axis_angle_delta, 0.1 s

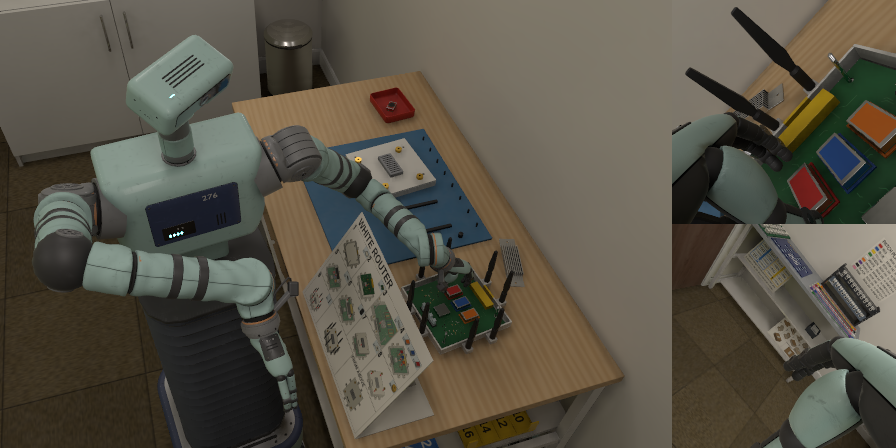R 477 41 349, 0 0 -100, 100 0 0, 81, tips 13 -10 103, 18 89 104, 3 90 105. L 237 595 47, -1 -1 -100, -1 -100 1, 48, tips 13 -8 105, 17 -69 106, 3 -69 106. Base. Camera 1029 -122 1405, -61 28 -74, 40 92 2

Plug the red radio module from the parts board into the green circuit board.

right position: 0.0 0.0 0.0
left position: 0.0 -0.1 0.4; rotation: 0.88 -0.47 0.02 0.3; gripper: 4.9; thumb: 0.0 0.0 0.0; index: 0.0 0.0 0.0; middle: 0.0 0.0 0.0
base: 0.0 0.0 0.0
